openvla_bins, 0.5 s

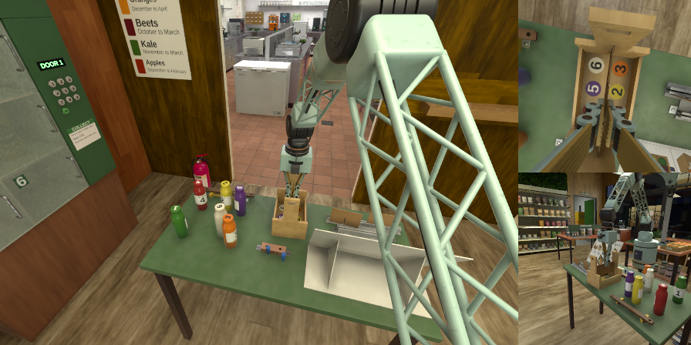R 142 113 1007, 0 82 57, 99 9 -13, 2. Base. Camera 814, 0 -82 -57

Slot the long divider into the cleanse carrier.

128 155 147 128 128 128 1 128 128 128
